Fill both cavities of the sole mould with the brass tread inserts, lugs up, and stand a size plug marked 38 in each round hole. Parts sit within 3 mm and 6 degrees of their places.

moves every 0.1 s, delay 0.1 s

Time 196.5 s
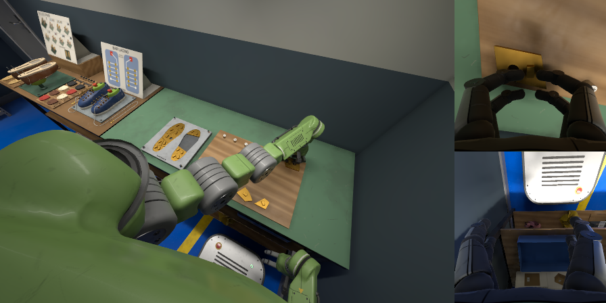C555 R562712244500600500411500545126t518426647i518574647m482574647r482426647e534632174 L586673359501600504403500524015t519515630i518484630m482485631r482515630e524600309 E527554

L498503499t500502500i500505500m500505500r500495500
L499501500i500499500m500505500r500495500
Li500499500m500505500r500495500
Lm500505500r500495500
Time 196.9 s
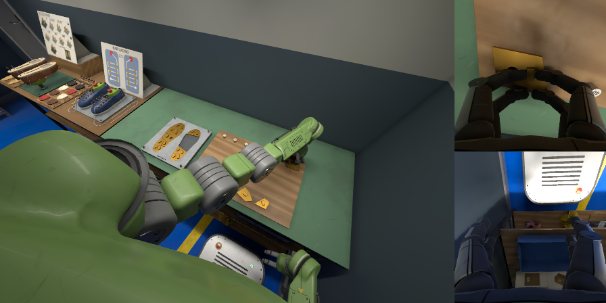C555 R562712244500600500411500545126t518426647i518574647m482574647r482426647e534632175 L586674359502600505403500524011t519514630i518488630m482491631r482509631e524600310 E527554

Lt500497500i500504499m500504498r500497498
Lt500492496i500513494m500511492r500489492
Lt500487493i500520488m500518486r500482486
Lt500487492i500520487m500518485r500482486
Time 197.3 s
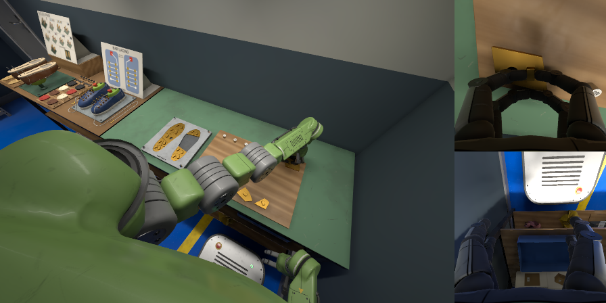C555 R562712244500600500411500545126t518426647i518574647m482574647r482426647e534632175 L586675359501600504403500524008t519512629i518488630m482494630r482506630e524600310 E527554

Lt500486492i500521487m500519486r500481487
Lr500481487
Li500522486
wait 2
L499495499
L498488499
L494478501
